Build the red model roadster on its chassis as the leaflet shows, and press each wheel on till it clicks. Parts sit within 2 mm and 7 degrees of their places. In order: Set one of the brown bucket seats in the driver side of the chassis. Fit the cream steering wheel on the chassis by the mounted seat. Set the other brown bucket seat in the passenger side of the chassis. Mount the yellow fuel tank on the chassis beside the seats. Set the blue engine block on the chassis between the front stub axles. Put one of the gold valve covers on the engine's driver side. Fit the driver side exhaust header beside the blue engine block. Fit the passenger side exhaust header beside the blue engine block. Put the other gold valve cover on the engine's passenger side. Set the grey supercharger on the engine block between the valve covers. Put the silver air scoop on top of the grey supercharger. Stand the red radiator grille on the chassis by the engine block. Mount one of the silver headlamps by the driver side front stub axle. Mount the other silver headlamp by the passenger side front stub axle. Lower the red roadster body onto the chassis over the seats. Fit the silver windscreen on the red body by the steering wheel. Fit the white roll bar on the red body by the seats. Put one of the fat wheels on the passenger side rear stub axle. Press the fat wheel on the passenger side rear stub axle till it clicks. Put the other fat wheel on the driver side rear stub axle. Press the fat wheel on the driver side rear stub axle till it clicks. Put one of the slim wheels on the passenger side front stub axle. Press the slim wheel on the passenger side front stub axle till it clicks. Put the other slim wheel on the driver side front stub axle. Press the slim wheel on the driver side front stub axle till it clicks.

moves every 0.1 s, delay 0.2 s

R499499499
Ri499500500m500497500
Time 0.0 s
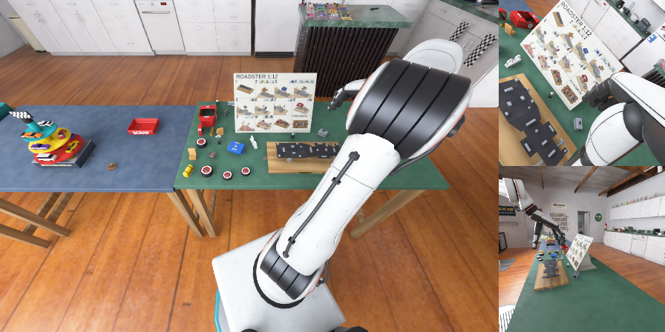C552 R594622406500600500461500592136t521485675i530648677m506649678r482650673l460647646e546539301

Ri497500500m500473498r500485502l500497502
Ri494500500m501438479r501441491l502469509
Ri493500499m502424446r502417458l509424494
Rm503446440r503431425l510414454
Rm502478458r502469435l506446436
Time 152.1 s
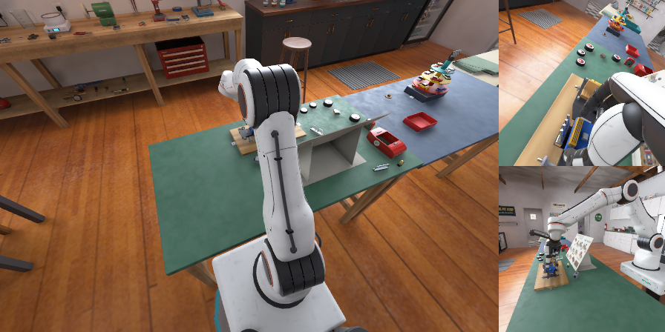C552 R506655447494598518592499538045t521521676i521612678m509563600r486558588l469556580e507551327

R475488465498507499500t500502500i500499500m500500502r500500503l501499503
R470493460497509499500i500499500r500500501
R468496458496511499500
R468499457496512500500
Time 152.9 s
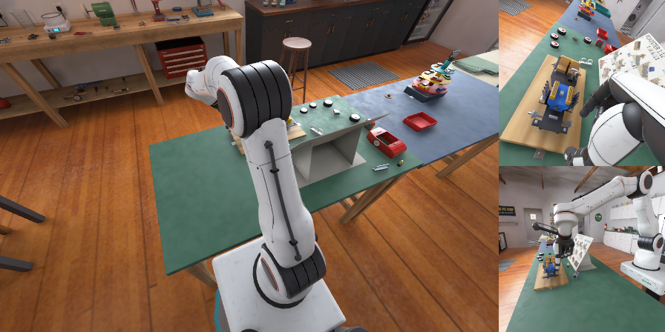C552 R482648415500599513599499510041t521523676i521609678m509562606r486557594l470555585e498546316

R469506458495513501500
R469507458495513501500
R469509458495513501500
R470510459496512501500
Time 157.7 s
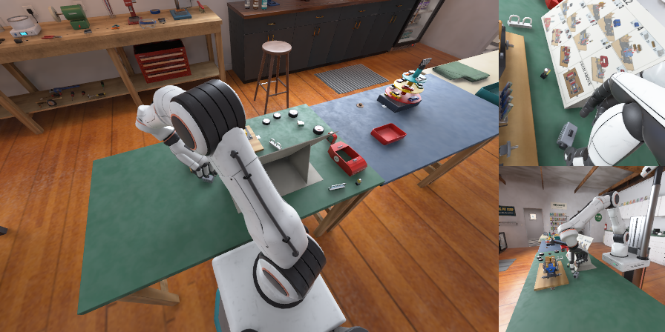C552 R451668373500600501595500469041t521523676i521609678m509562606r486557594l470555585e482553315

hold
hold
R502507500
R502516499499499499500
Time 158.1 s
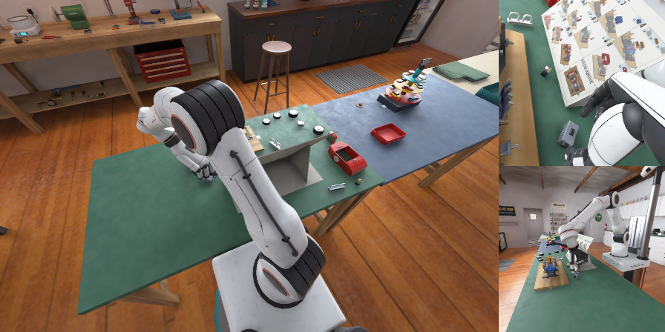C552 R450668373500600501595501469041t521523676i521609678m509562606r486557594l470555585e482553315

R502522499
R501521499t500503500i500498500
R501514499t500505500i500495500
R501505499501500501500t500505500
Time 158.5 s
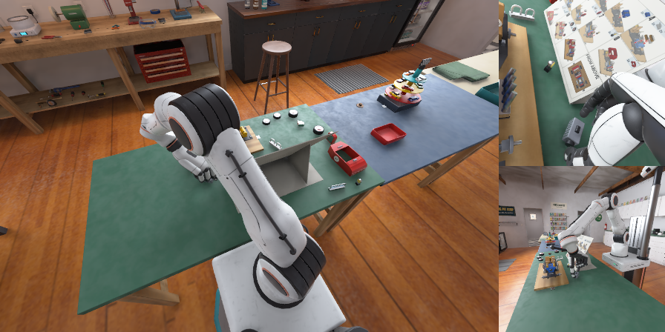C552 R451677373501600500595499470039t521525676i521608678m509562606r486557594l470555585e479556318

Rt500505500i500496500
Rt500504500i500496500
R501500500t500504500i500496500
Rt500504500i500496500
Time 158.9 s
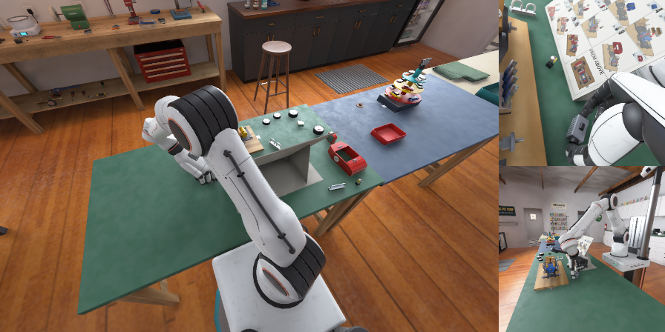C552 R451678373500600501595500470031t521530676i521603678m509562606r486557594l470555585e479556318

Rt500502500l500501499
Rt501509498i501491498m500500496r500500497l500501497
Rt502515497i502484497m500499495r500500496l501501496
Rt502516497i502484497r500500496l501501496
R502496499t501517497i501483497m500500495r500500496l501501496
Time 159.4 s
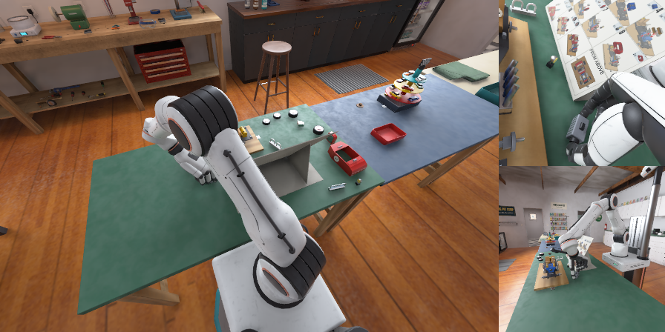C552 R451678373500600501595500470029t521532676i522601678m509562603r486557592l469556583e478557318

R502485501500498502500m500500495r500500496l501501497
R502472504501496505500r500501496l501501497
R503458512503490510500m500500496r500501496l500501497
R503451522503484514500i503483496m500500496r499501496l500501497
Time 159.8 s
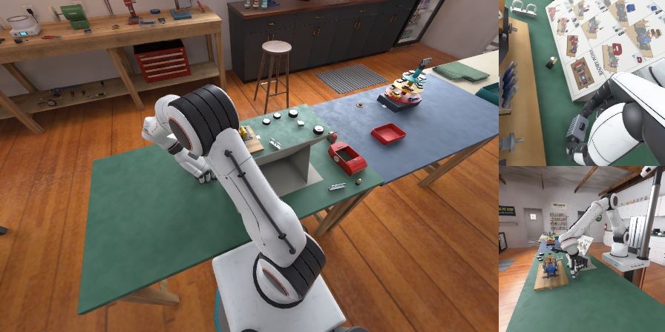C552 R451674373498600501596502472028t521532676i521601678m509561597r486557587l470557578e482553315

R502451535502479514500
R500457545501476510500m500501497r499501497l500501497
R497468551500476501500
R494478553502478493500m500502498r500502498l500501498
